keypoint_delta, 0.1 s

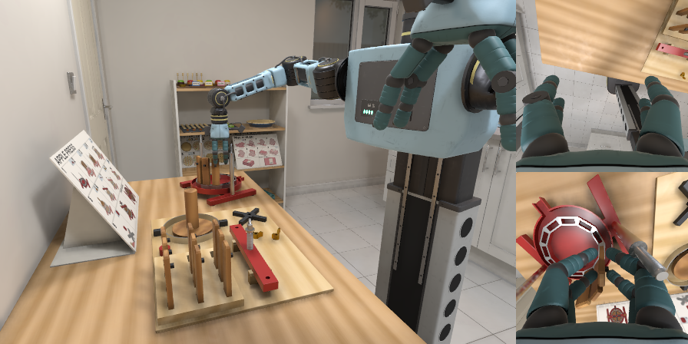R -137 285 1124, 0 100 0, 12 0 -99, 10, tips 19 -13 131, 19 13 131, -19 14 131, -19 -15 131. L 194 45 326, 0 100 0, -51 0 86, 112, tips 19 66 131, 19 -66 131, -19 -66 131, -19 66 131. Base. Camera 1212, 0 28 96, 100 0 0

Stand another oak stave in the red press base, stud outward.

R500500500498500514501500487t500493501i500507501m500506501r500494501 L500500500 B500500500
